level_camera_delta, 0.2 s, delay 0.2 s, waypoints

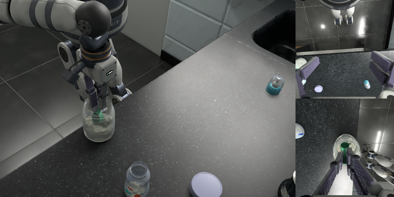R -71 531 522, 3 100 3, -73 0 68, 9. L 66 364 905, 0 100 -1, 73 0 68, 120. Camera 655, 6 70 71, 100 -9 0

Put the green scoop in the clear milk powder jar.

R499534499497500503510 L500500500
